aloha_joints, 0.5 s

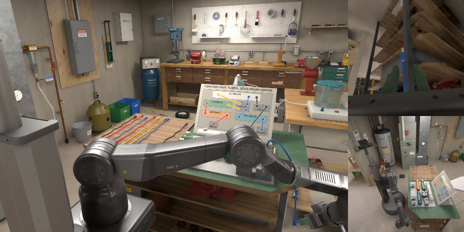R joints 69 90 16 39 90 -117, 398 -629 776, 51 42 -75, -67 74 -4, 27. Torso joints 496. Base. Camera -433 -467 1445, 86 37 -33, 39 -92 -2
[1.201, 1.563, 0.276, 0.674, 1.570, -2.044, 0.24, 0.496, 0.000, 0.000, 0.000]

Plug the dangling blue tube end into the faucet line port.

[1.169, 1.558, 0.322, 0.650, 1.493, -2.011, 0.24, 0.496, 0.000, 0.000, 0.000]
